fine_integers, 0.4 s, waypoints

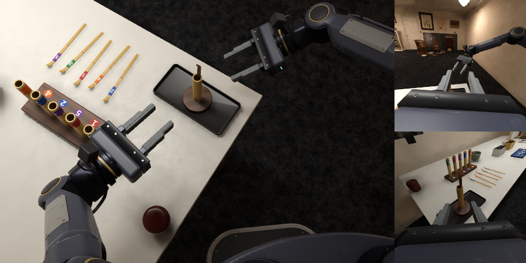R 586 143 152, -14 87 -47, 99 16 0, 50. L 418 322 277, 65 -76 -8, -76 -65 -4, 40. Camera 168 269 901, 33 -3 -94, -10 -100 0
58620,14278,15239,-14120,-16567,-8510,5022,41778,32238,27749,17794,-8597,16799,3968

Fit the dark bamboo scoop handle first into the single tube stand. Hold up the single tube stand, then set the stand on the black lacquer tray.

58877,12717,16251,-14093,-16588,-8473,5022,41847,32200,27698,17797,-8595,16794,3968
